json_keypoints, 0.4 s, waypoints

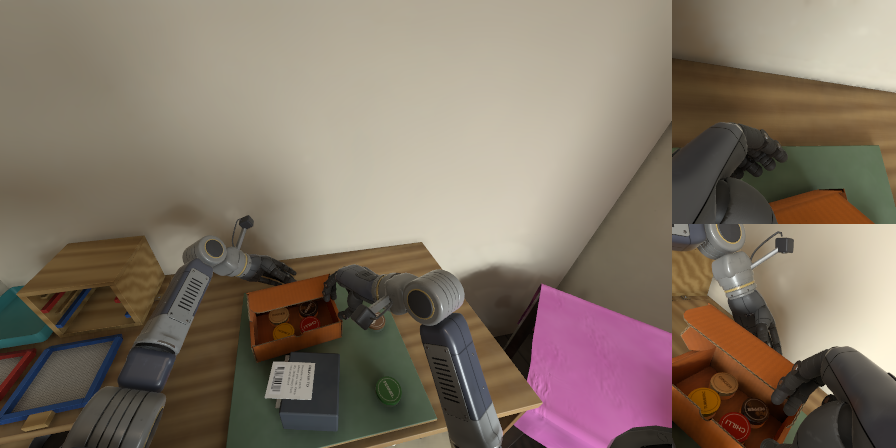R 483 -89 182, 19 32 -93, 88 36 31, 30, tips 15 24 125, 24 70 126, 6 67 125, -10 40 66, -21 39 59. L 647 4 114, -29 -81 -51, -86 -1 51, 81, tips 20 2 125, 21 -94 126, 4 -94 125, -12 -94 122, -27 -95 107. Base. Camera 121 -17 644, 81 -16 -56, -19 -98 0
{"right": {"points": [460.3, -127.6, 293.2, 461.4, -98.3, 174.3, 505.2, -80.6, 189.4], "thumb": [15.0, 23.8, 124.7], "index": [23.7, 69.7, 125.8], "middle": [6.1, 67.1, 125.1], "ring": [-10.1, 40.1, 66.1], "little": [-21.2, 39.4, 59.5]}, "left": {"points": [681.9, 101.3, 175.1, 603.9, 3.6, 139.3, 690.6, 5.0, 88.0], "thumb": [19.6, 1.9, 124.6], "index": [21.2, -93.8, 125.5], "middle": [4.0, -94.1, 125.3], "ring": [-12.2, -94.4, 121.6], "little": [-27.3, -94.7, 107.1]}, "base": [0.0, 0.0, 0.000]}

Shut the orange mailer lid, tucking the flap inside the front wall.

{"right": {"points": [447.2, -78.3, 291.7, 470.0, -73.0, 171.3, 496.4, -33.4, 188.7], "thumb": [15.0, 23.9, 124.7], "middle": [6.1, 70.1, 125.1], "ring": [-10.1, 40.3, 66.1], "little": [-20.9, 39.4, 59.5]}, "left": {"points": [679.3, 99.1, 171.3, 602.6, 2.0, 133.1, 687.0, 3.4, 84.4], "thumb": [4.1, -1.8, 123.8], "index": [20.5, -94.3, 125.5], "middle": [4.0, -94.3, 125.3], "ring": [-12.2, -94.6, 121.6], "little": [-27.6, -95.7, 106.7]}, "base": [-0.1, -0.1, 0.000]}
